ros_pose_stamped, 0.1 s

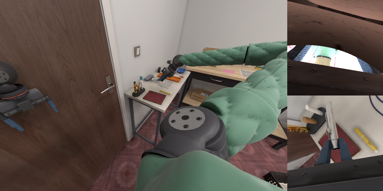R 395 -792 159, 53 8 -85, -42 -84 -34, 21. L 639 -54 220, 0 0 -100, 0 -100 0, 110. Camera 106 -78 553, 44 -66 -60, -83 -56 0
right_pose: {position: {x: 0.3950, y: -0.7920, z: 0.1588}, orientation: {x: -0.925, y: 0.259, z: -0.252, w: 0.114}}
right_gripper: {position: 0.0210}
left_pose: {position: {x: 0.6393, y: -0.0535, z: 0.2203}, orientation: {x: -1.000, y: 0.000, z: 0.001, w: 0.001}}
left_gripper: {position: 0.1100}

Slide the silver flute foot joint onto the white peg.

right_pose: {position: {x: 0.4258, y: -0.7995, z: 0.1906}, orientation: {x: -0.882, y: 0.405, z: -0.166, w: 0.175}}
right_gripper: {position: 0.0140}
left_pose: {position: {x: 0.6392, y: -0.0534, z: 0.2204}, orientation: {x: -1.000, y: 0.000, z: 0.001, w: 0.001}}
